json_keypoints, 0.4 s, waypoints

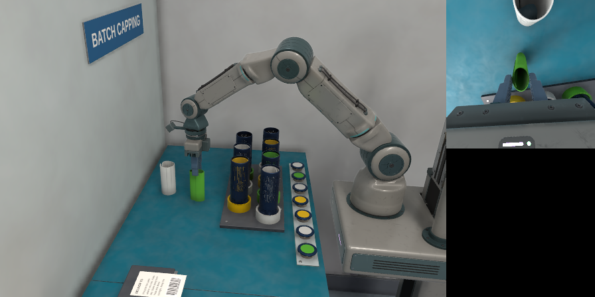R 622 -92 117, 0 0 -100, -6 -100 0, 31. Base. Camera 369 1061 756, 13 -89 -43, -99 -14 0
{"arm": {"points": [622.6, -92.5, 237.4, 623.6, -67.0, 117.4, 620.4, -117.6, 117.4]}, "base": [0.0, 0.0, 0.000]}

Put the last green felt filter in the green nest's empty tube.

{"arm": {"points": [622.7, -92.9, 260.6, 622.9, -70.1, 140.6, 620.1, -115.4, 140.6]}, "base": [0.1, 0.0, 0.000]}
